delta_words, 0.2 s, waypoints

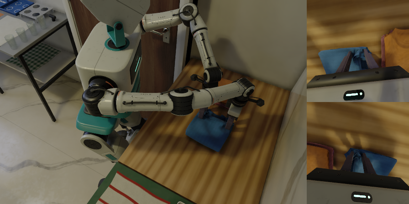R 363 982 685, 0 100 0, -47 0 -88, 34. L 245 983 757, -1 100 0, 49 0 87, 49. Base. Camera 1013, 0 77 64, 100 1 0

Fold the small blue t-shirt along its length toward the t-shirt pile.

R right 1 away 2 tipaway 0 close 16 L right 2 away 3 tipaway 0 close 11 B500500500
